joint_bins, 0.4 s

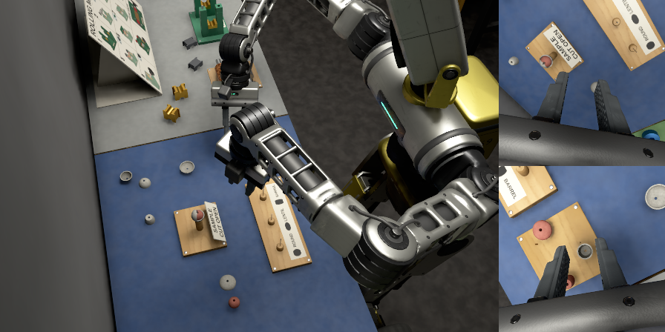R joints 117 72 -125 124 -76 55 -27, 381 -215 91, 14 41 -90, 95 -32 0, 31. L joints 114 23 -95 94 -69 85 -72, 433 28 228, 7 -12 -99, -59 79 -14, 31. Torso joints 405. Base. Camera 587 595 1119, -17 -55 -82, -96 29 0

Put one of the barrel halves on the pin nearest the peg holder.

103 132 139 129 111 121 134 72 115 173 103 153 107 84 215 73 129 128 128 128
